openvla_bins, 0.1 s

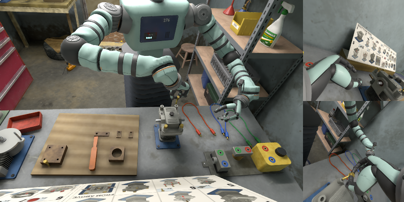R 111 -9 682, -6 69 73, 93 -22 29, 3, tips 16 27 90, 17 47 92, 5 37 53. L 282 56 693, -98 20 9, -9 -72 69, 12, tips 13 -22 104, 13 -56 105, 5 -37 62. Base. Camera 678, 6 -69 -72

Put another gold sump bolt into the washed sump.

128 129 129 127 129 127 0 128 128 128 128 128 128 128 128 128 128 128 128 128 128 128 38 128 128 128 128 128 128 128 128 128 128 128 128
